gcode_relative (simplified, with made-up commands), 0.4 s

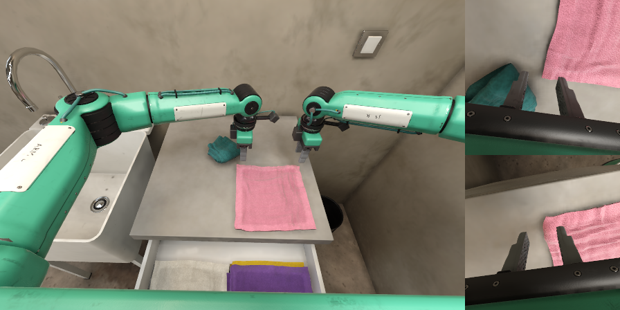R 602 -232 938, -4 0 -100, -100 -1 4, 40. L 604 -30 941, -4 0 -100, -100 1 4, 40. Base. Camera 136 0 1462, 66 1 -75, 2 -100 0

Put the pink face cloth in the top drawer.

T1 G91 G1 X-80.3 Y11.8 Z-15.7 A0.1 B-1.6 C0.0 S50.0
T2 G91 G1 X-81.2 Y-6.0 Z-16.8 A0.1 B-1.4 C0.4 S50.3
